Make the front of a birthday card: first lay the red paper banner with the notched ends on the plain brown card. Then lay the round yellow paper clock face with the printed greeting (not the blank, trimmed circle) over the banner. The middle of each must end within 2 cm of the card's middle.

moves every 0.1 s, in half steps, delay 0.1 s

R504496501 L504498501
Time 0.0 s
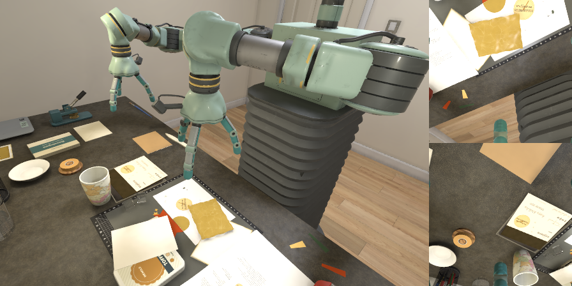C533 R428585448500600500566500425142t500418647i571541647m429541647e459544509 L496579361500600500434500575142t500582647i571459647m429459647e561525334

Rt500508503i497498502m503498502
Rt500537510i482492507m517490507
Rt500568507i463482510m536479510
Rt500589489i452477507m546473507
Rt500576476i457478502m541476502
Rt500544479i474486499m525485499
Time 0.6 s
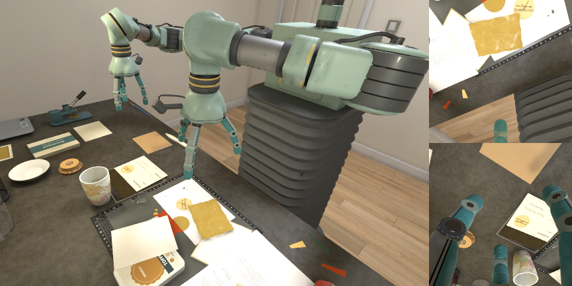C533 R428585449500600500566500425056t500486655i539526657m460523657e459544509 L496579361500600500434500575142t500582647i571459647m429459647e561525334

Ri491496499m507495499
Rt500505496i498499499m502498499
Rt500498500i497497491m508495491
Rt500481511i496494475m506497474
Rt500472515i502497458m499501458
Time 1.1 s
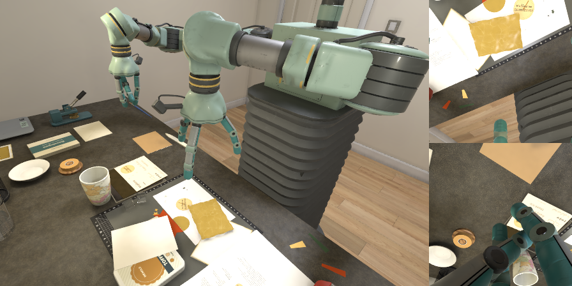C533 R428585449500600500566500425027t500530633i513512654m485507654e459544509 L496579361500600500434500575142t500582647i571459647m429459647e561525334

Rt500479510i507501464m495504466
Rt500484507m496506479
Ri503502493m498503490
Rt500495501i502501497m497502495
hold
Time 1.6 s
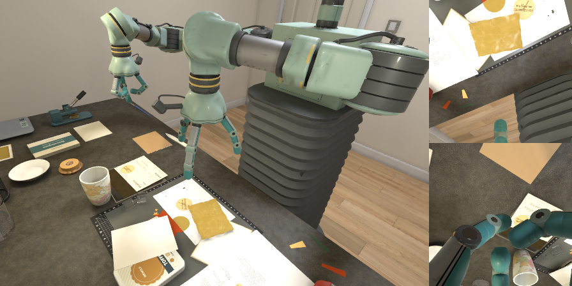C533 R428585449500600500566500425010t500504646i516509611m485509611e459544509 L496579361500600500434500575142t500582647i571459647m429459647e561525334

R502494498 L502494498
R502484498e497490493 L502484498e495490503
R502470498e499476494 L502470500e495474503
R504452501e499458494 L504454501e496458501
R504438501e499444494 L504440501e496444501
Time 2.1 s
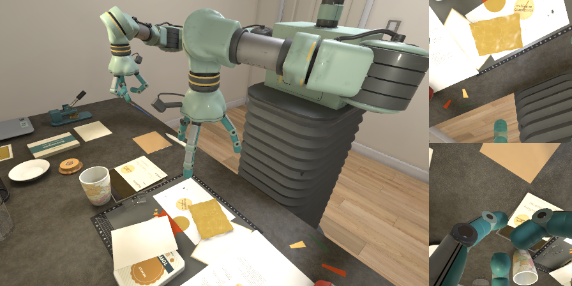C533 R428584448500600500566500425010t500500647i517509609m484510608e459542509 L496578361500600500434500575142t500582647i571459647m429459647e561523334

R504428501e497436493 L504428501e497436504
R504430501e497438491 L504430501e497438504
R502430500e497440491 L504432501e497438504
R504436501e497444493 L504438501e495442503
R502438498e497444493 L502438500e495442503
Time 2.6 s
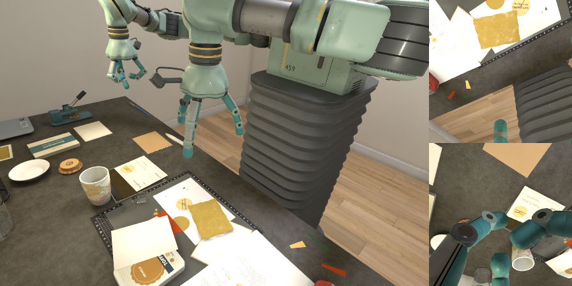C533 R428571449500600500566500425010t500500647i517509609m483510608e459530509 L496565361500600500434500575142t500582647i571459647m429459647e561511334

R504438499e499442494 L504438501e495442503
R504438501e499442494 L504438501e495444503
R504438501e499444494 L504440499e496444501
R504438501e499444494 L504438499e496444501
R504436501e497444491 L504438499e496442501
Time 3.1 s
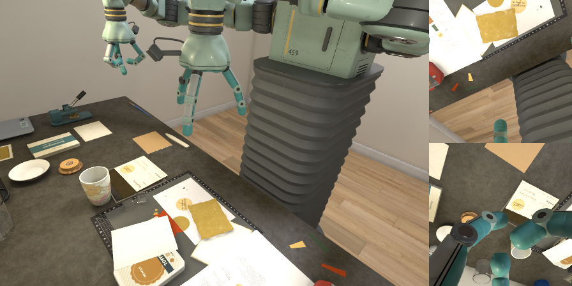C533 R428559449500600500566500425010t500500647i517509609m483510608e459518509 L496553362500600500434500575142t500582647i571459647m429459647e561499334

R504436499e497442491 L504436501e495440503
R504440499e497444491 L504442501e495444503
R504450499e499452494 L504452501e496452501
R504464501e499464494 L504468501e496468501
hold
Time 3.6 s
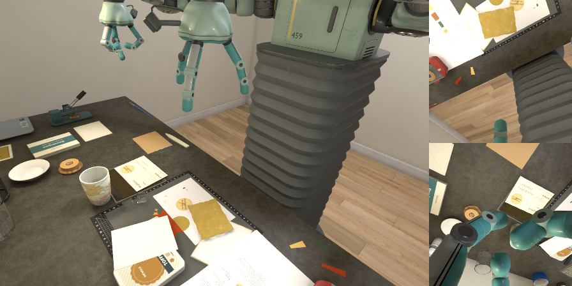C533 R428547448500600500566500425010t500500647i517509609m483510608e459506509 L496541361500600500434500575142t500582647i571459647m429459647e561487334

R502492500
hold
hold
hold
L504494501
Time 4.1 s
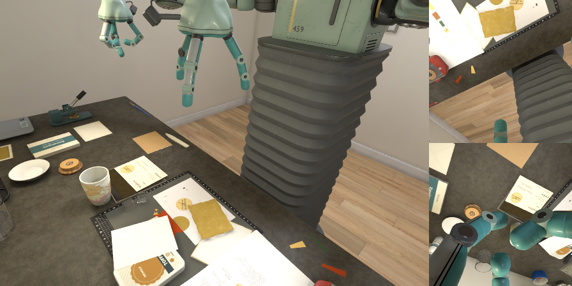C533 R428546448500600500566500425010t500500647i517509609m483510608e459504509 L496540361500600500434500575142t500582647i571459647m429459647e561485334

L504494499
R512500492499488504500 L520496489
R520508479501474508500 L539498476
R531518461500460512500 L564500459
R540524446500454512500 L583502444
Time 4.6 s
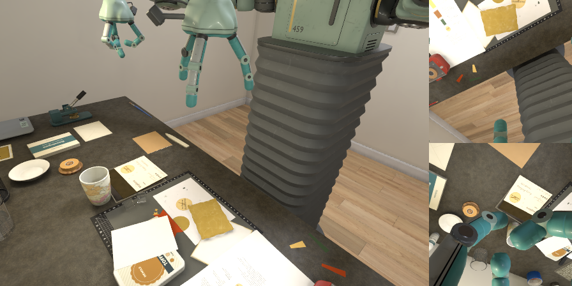C533 R429547447498600500571501430010t500500647i517509609m483510608e459505509 L499540360500600500434500575142t500582647i571459647m429459647e563485332

R548532435500452512500 L601502433
R554538426500452512500 L613502427
R559542421500452512500 L619502424
R559544419498452514500 L622504422
R559544419498452514500 L622504420
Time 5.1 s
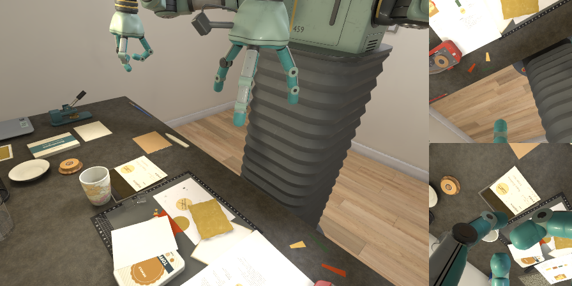C533 R438554433490599498590509457010t500500647i517509609m483510608e458511503 L519541345500600500434500575142t500582647i571459647m429459647e582485321

R559546417498452514500e504560432 L622504420
R559544417500452512500e507560428 L620502422
R559544417500452512500e511564427 L617502423
R559544419500452512500 L606502431
R559546419500452514500 L592502441
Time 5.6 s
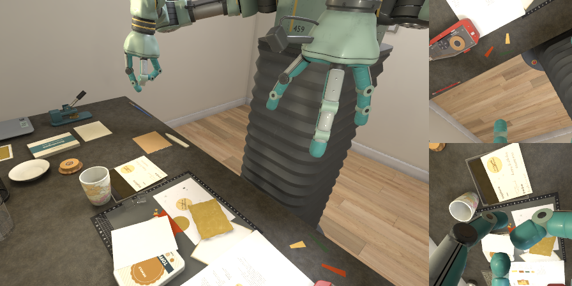C533 R449564416482598493598517489010t500500647i517509609m483510608e459522490 L542542329500600500434500575142t500582647i571459647m429459647e609486313

R559546419500452514500 L573502454
R557546419500452514500 L557500465
R555546420498452512500 L536500478
R554550422498452512500 L520498489
R554554424498452512500e544572437
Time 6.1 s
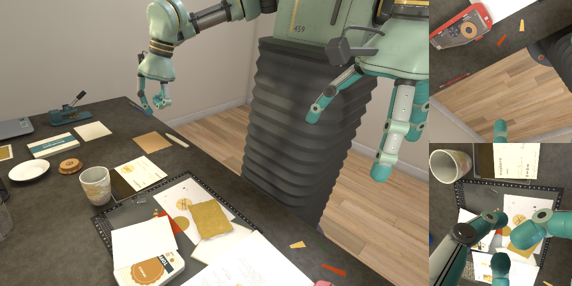C533 R460573399477596486594526522010t500500647i517509609m483510608e463533476 L555543320500600500434500575142t500582647i571459647m429459647e625487313

R552558426500452514500e549574440
R549562428500452514500
R547566431500452514500
R543564439498452512500
R538560448498452512500
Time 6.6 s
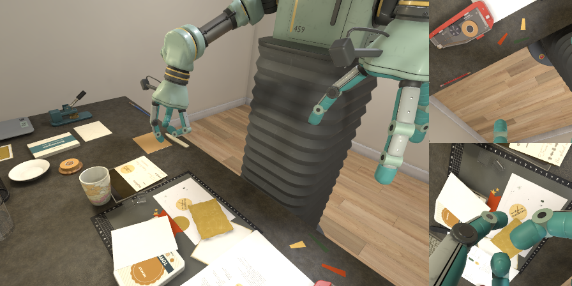C533 R469586383475594478579533551010t500500647i517509609m483510608e472547465 L556543320500600500434500575142t500582647i571459647m429459647e626487313

R530550459498452512500
R522540469498452514500
R513528482498464510500
hold
hold
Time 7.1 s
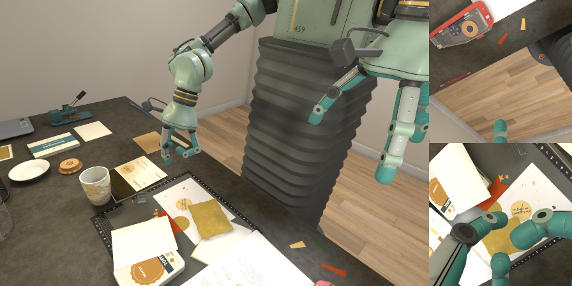C533 R474596375476592470557539572010t500500647i517509609m483510608e478554462 L556543320500600500434500575142t500582647i571459647m429459647e626487313

hold
R502496502
hold
hold
hold
R501494504 L501494506
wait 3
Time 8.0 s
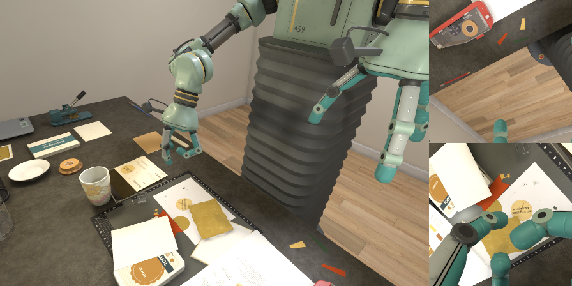C533 R475596375476592469556539573010t500500647i517509609m483510608e478554462 L556542320500600500434500575142t500582647i571459647m429459647e626487313

R500500502
R494520497
R488544490
R479572480
R474590473
R475594471
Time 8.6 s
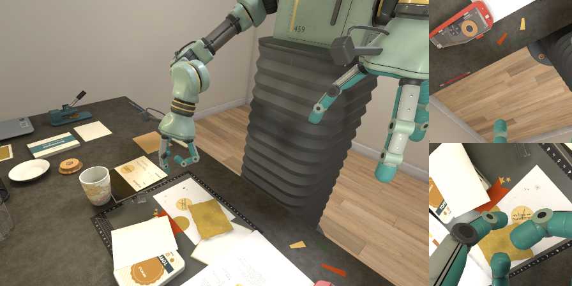C533 R473601373476592469556539573010t500500647i517509609m483510608e479556461 L556542320500600500434500575142t500582647i571459647m429459647e626487313

R476590475
R480572478
R482556485
R489534492
hold
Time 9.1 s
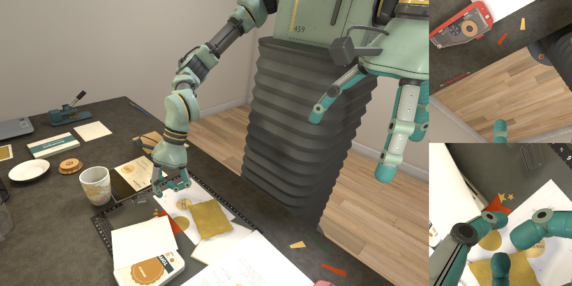C533 R468619368476592469556539573010t500500647i517509609m483510608e484560457 L556542320500600500434500575142t500582647i571459647m429459647e626487313

R500504502
hold
hold
hold
R497508495
R492520490
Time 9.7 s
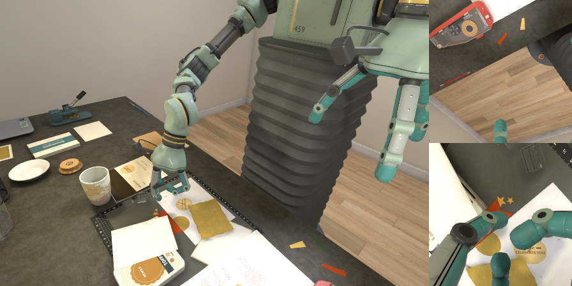C533 R468621367476592469556539573010t500500647i517509609m483510608e485560456 L556542320500600500434500575142t500582647i571459647m429459647e626487313

R486530485
R484534485
R488532490
R493528493
R496522499
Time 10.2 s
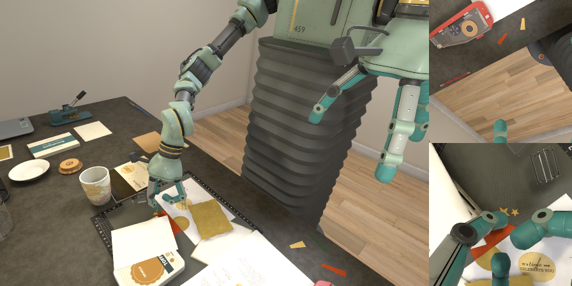C533 R465628364476592469556539573010t500500647i517509609m483510608e487560452 L556542320500600500434500575142t500582647i571459647m429459647e626487313

R498516502
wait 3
R502498502
hold
hold
R502500502
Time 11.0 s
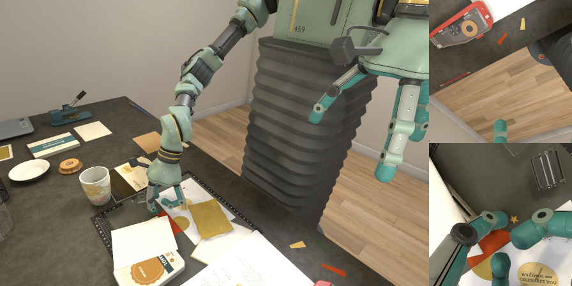C533 R465631364476592469556539573010t500500647i517509609m483510608e489561451 L556542320500600500434500575142t500582647i571459647m429459647e626487313

R502502502
hold
Rt500499500
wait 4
R496500501
R490500500t500499501
R482500499
R474500497
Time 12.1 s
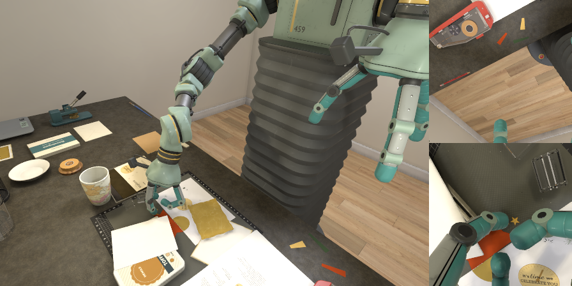C533 R464631363476592469556540573010t500501646i517509609m483510608e489561450 L556542320500600500434500575142t500582647i571459647m429459647e626487313

R474500497
R476500498t500497502
hold
R491498503
R495490503t500497502
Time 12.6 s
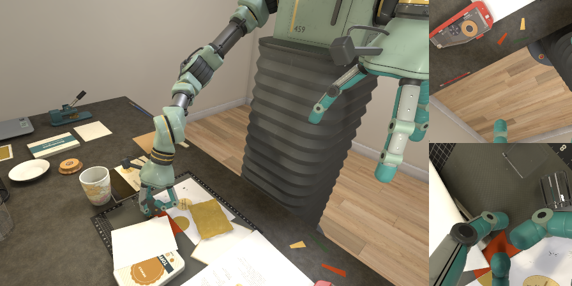C533 R460631362476592469556539573010t500501646i517509609m483510608e488559448 L556542320500600500434500575142t500582647i571459647m429459647e626487313

R499482504t500496502
R509482506t500497502
R523486506t500501500
R537492509t500502499 L501496504
R549494511
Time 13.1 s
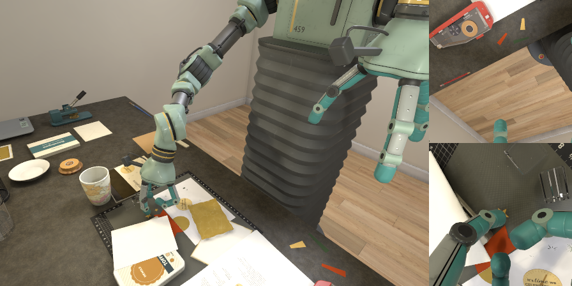C533 R462629363476592469556539573010t500498648i517509609m483510608e488559449 L556542320500600500434500575142t500582647i571459647m429459647e626487313

R555496512t500501499
R559496512
R559498510e521524510
R557498510
R547502508
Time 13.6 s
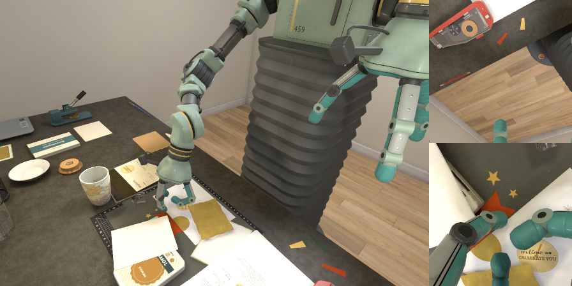C533 R472629364476592469556539573009t500500647i517509609m483510608e490563452 L556542320500600500434500575142t500582647i571459647m429459647e626487313

R537506509
R521510506
R511512504
hold
hold
